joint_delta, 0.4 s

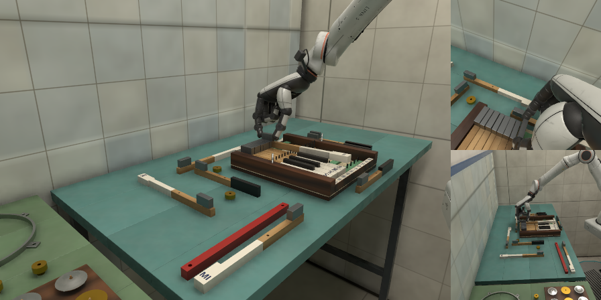R joints 43 29 100 43 41 -67, 614 -312 91, 6 34 -94, 94 -33 -6, 20, tips 21 37 177, 21 94 178, 10 63 92, -15 60 83, -31 58 75. Torso joints 486. Base. Camera 341 605 350, 39 -86 -31, -91 -41 -1

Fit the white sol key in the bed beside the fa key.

R500504505513490494485t501509498i501493498m500500500r500500500l501500501
